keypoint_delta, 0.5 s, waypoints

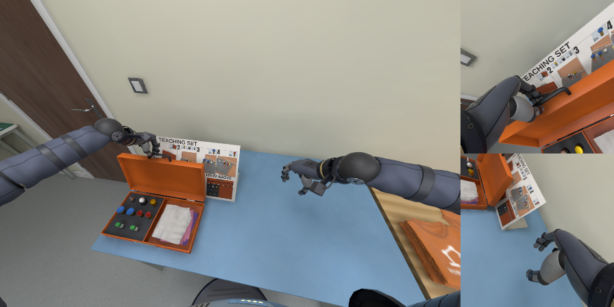R 224 468 299, 1 100 0, -52 0 85, 51, tips 15 13 124, 24 80 125, 6 80 125, -10 40 66, -22 39 59. L -334 483 464, -1 100 -4, -17 -4 -98, 2, tips 15 -38 124, 24 -55 125, 6 -55 125, -10 -43 56, -22 -42 51. Base. Head -3 46. Camera 752, 0 72 70, 100 0 0

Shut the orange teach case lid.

R500500499502500497497500504t500500500i500500500m500500500r500500500l500500500 L493489459504501521503498512t500492498i499504499m500503498r500500500l500500500 B500500500
